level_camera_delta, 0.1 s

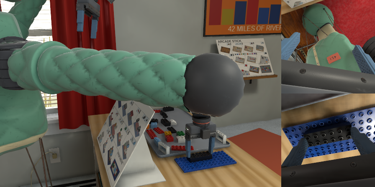R 227 496 906, 0 100 0, 96 0 27, 88. L -205 25 994, -9 97 -24, -21 -26 -94, 110. Base. Camera 1336, 0 27 96, 100 2 0

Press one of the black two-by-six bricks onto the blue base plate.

R500500500500500500515 L500500500 B500500500
